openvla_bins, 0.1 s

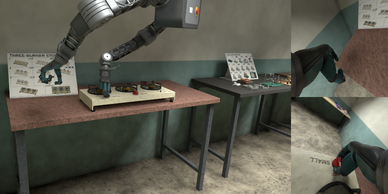R -230 -14 1462, -9 97 21, 14 23 -96, 26, tips 18 24 124, 23 67 125, 6 64 124, -10 43 55. L -471 -59 1251, -6 96 28, 100 7 -2, 18, tips 17 -24 106, 17 -71 107, 6 -43 74, -10 -40 66. Base. Camera 490, 6 -96 -27

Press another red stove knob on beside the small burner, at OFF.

128 125 127 128 128 128 30 128 128 128 128 128 128 128 128 128 128 128 128 128 128 128 128 128 128 49 128 128 128 128 128 128 128 128 128 128 128 128 128 128 128
